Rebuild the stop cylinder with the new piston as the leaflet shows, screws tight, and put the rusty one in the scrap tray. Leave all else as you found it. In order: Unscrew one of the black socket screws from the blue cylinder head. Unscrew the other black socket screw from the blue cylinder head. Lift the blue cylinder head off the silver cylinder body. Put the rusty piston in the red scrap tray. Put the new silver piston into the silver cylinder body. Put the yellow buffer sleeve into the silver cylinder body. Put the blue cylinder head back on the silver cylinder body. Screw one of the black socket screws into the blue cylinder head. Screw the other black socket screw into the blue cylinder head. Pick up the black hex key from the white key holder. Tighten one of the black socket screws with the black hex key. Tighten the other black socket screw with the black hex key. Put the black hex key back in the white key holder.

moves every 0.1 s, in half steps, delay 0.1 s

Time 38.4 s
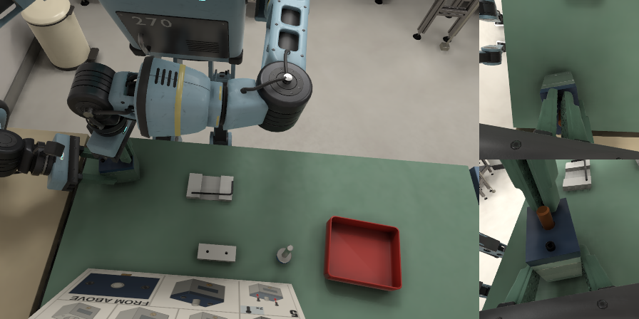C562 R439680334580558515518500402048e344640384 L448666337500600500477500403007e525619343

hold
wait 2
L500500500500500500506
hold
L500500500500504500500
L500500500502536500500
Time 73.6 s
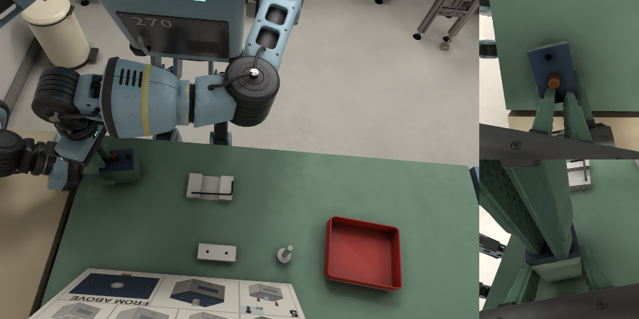C562 R439680334580558514517501401048e344640384 L435666335500600500465500406013e511619346

L500500500502614498500e502494500
L500500500502616498500
L500500500502618500500
L500500500502614500500
L498500500500616498500e500492500
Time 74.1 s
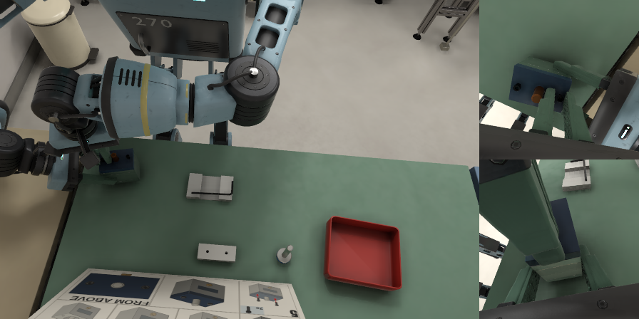C562 R439680334580558514517501401048e344640384 L435666335500600501401500488013e511619345

L498500500500616498500
L500500500500616498500
L500500500502616498500
L500500500502616498500e498494502
L500500500500618498500
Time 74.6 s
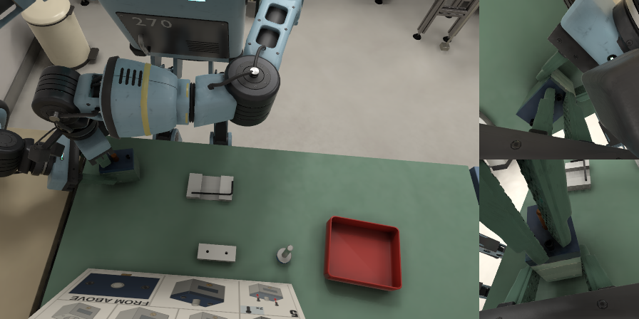C562 R439680334580558514517501401048e343640384 L435666335500600500445500584013e511619345

L500500498500618498500
L500502500502616498500
L500500500502614498500
L500500500500616498500e500494498
L500500500500616498500
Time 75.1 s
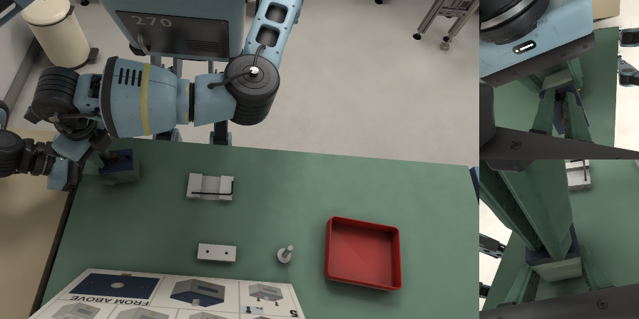C562 R439680334580558514517501401048e344640384 L435666335500600500552500586013e511618346

L500498500500616498500
L500498500502616498500
L500502500502616498500e500494500
L500502500502618498500
L500498500500616498500
